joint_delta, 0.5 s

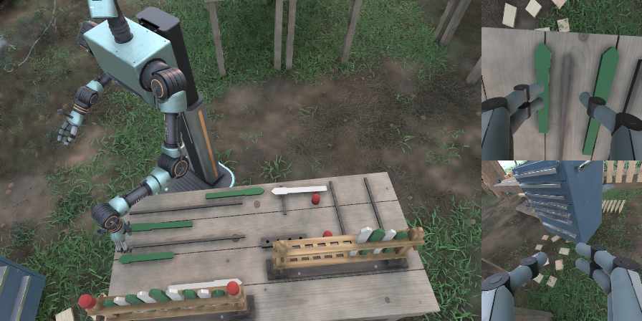R joints -40 23 137 0 -35 127, 414 -263 197, 87 8 -48, -5 -97 -25, 38, tips 0 -28 145, 12 27 146, -12 26 146. L joints 20 12 86 12 -105 44, 523 311 101, 2 -1 -100, -71 -71 -1, 47, tips 0 33 146, 12 -32 147, -12 -31 146. Torso joints 752. Base. Camera 516 1029 1323, -38 -41 -82, -65 75 -8

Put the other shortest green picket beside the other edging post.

R500500500500500499500t500501500i500500500m500500500 L526490446487527490499t500500500i500500500m500500500
